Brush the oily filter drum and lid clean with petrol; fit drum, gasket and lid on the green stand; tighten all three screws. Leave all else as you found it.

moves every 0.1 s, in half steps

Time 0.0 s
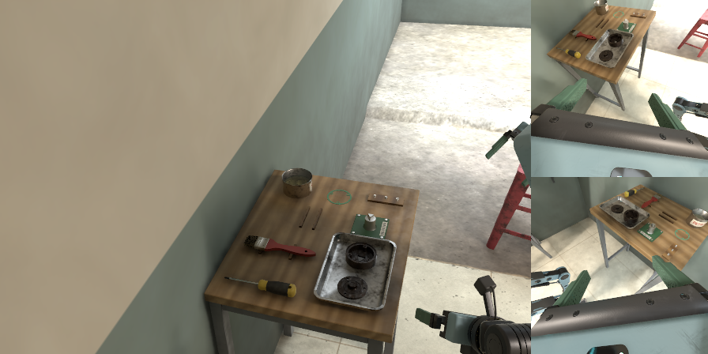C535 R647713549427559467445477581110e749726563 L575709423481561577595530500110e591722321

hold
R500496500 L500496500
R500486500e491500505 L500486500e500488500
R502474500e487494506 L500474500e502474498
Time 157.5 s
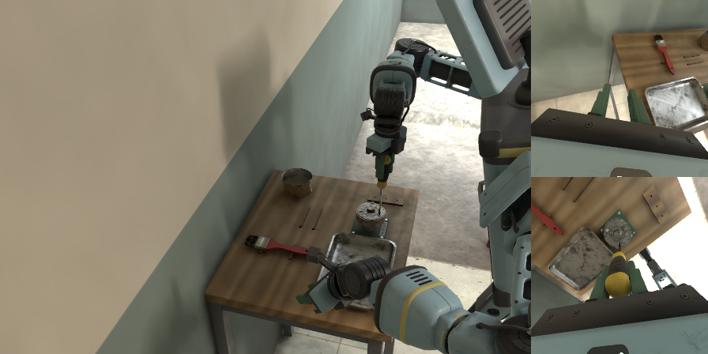C535 R566709545500600500572500570029e593657618 L508720453449571549570499572031e584664368

R500480500500498500500
R500476500500494500500
R500480500500484500500
R502484502500452500500
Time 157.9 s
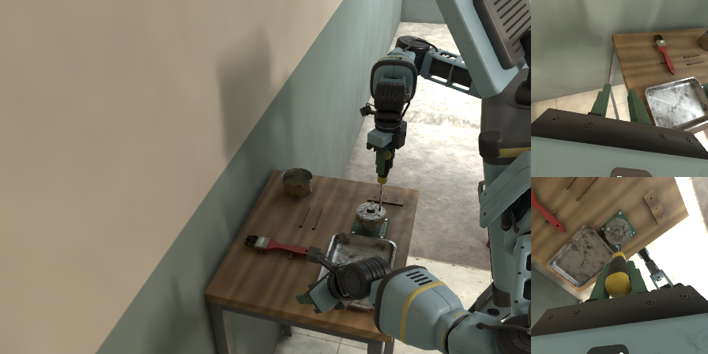C535 R566705545500600500568500574029e594655618 L508720453449571549570499572031e584664368

R501486504500418500500
R503488505500400500500
R503488505500396500500e503502505
R503492507500396500500e503502505
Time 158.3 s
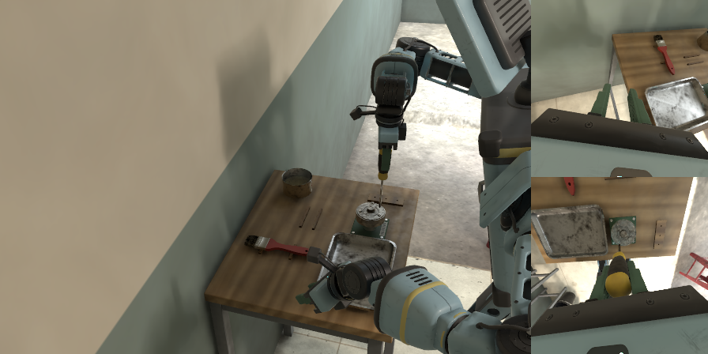C535 R566702546500600500506500600029e594656618 L508720453449571549570499572031e584664368

R501492508500398500500e505506507
R498496514500398500500e505512509
R495498518500398500500e507512509
R495502520500396500500e508514511
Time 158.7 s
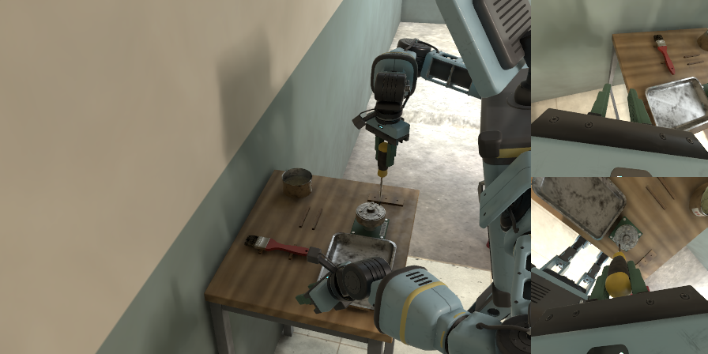C535 R566701549500600500443500582029e595658620 L508720453450571549570499572031e584665368

R493498519500398502500
R494500517502398500500
R494500517502398500500
R492500515500398500500e511488510
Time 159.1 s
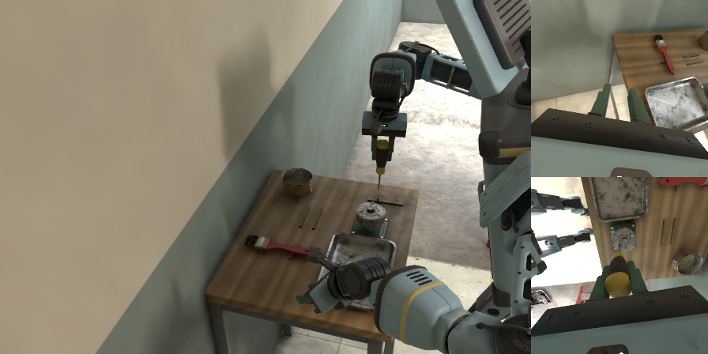C535 R565701553500600500402500520029e597661622 L508720453449571549570499572031e584664368

R492500515500396500500e513482510
R492498515500396500500e509494507
R494500515500396500500
R494500515502398500500
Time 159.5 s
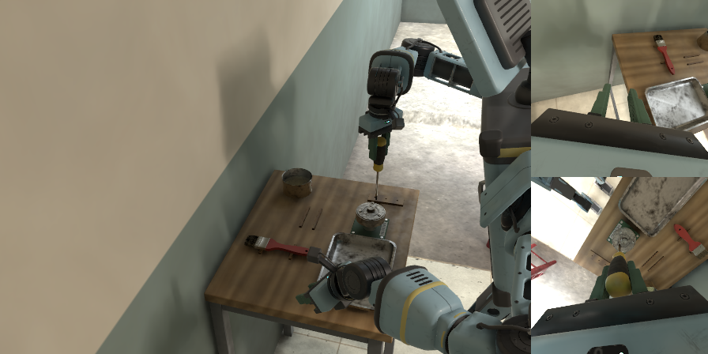C535 R563701556500600500421500438029e599660624 L508720453450571549570499572031e584665368

R494498513502398500500
R495500509502396500500
R495500509500400500500e507484505
R495500509500416498500e507476505
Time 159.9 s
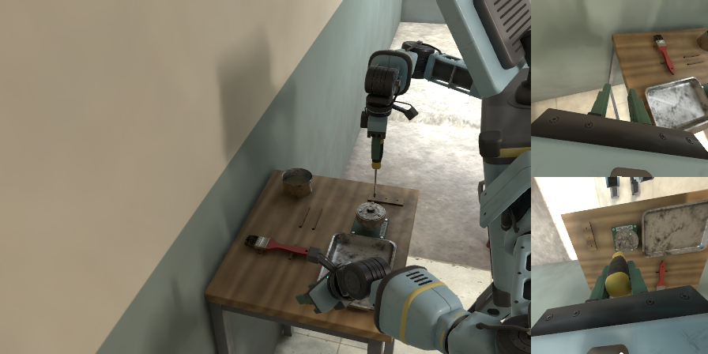C535 R562702559500600500485500401029e600660625 L508720453450571549570499572031e584665368

R495498507500436500500e506488503
R497500504500460500500
R500498502500478500500
R500500500500490500500
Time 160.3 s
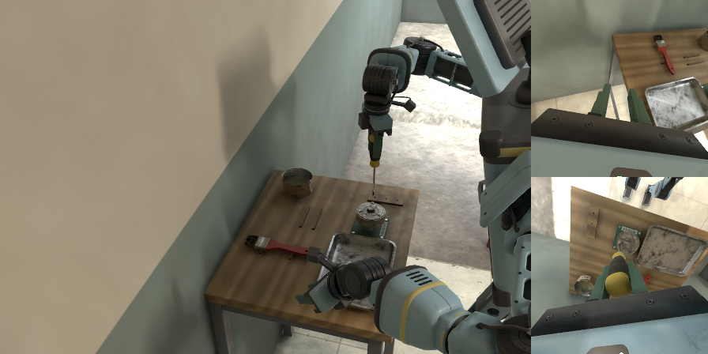C535 R561701560500600500519500402029e601659625 L508720453449571549570499572031e584665368

hold
R500500500
hold
hold
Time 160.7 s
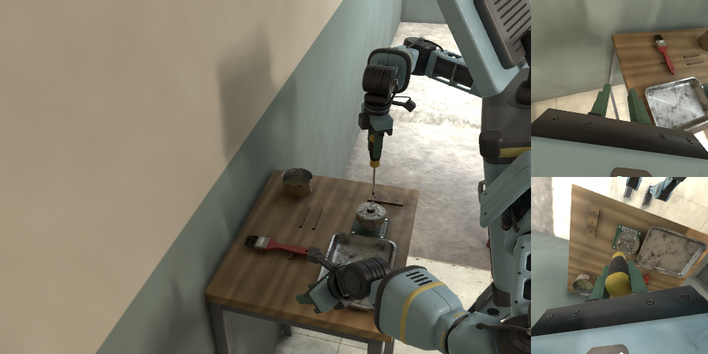C535 R561701560500600500521500402029e601659625 L508720453449571549570499572031e584665368

R500504502500520500500
R500512502500542500500
R499518504500562500500
R501522504500570500500
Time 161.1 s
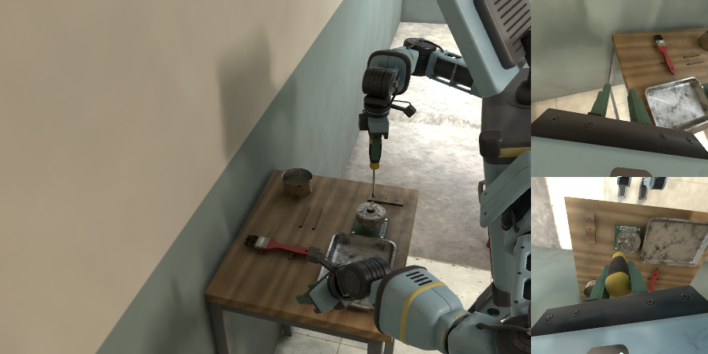C535 R561703560500600500500500400029e601660626 L508720453449571549570499572031e584665368

R502522502500550500500
R500520500500520500500
R500512500
R500508500
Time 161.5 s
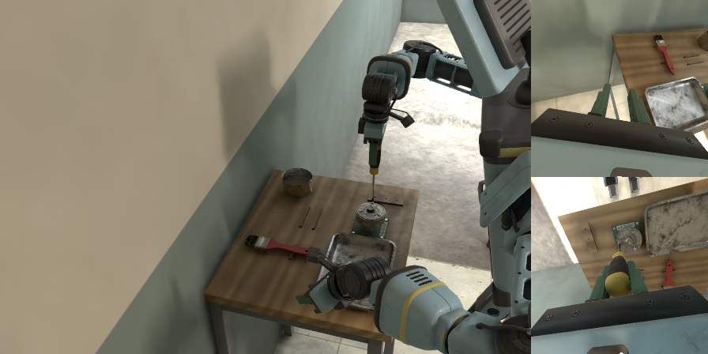C535 R561708561500600500471500404029e601662626 L508720453449571549570499572031e584665368

hold
hold
R502502502500546500500
R503502505500592500500e503492505
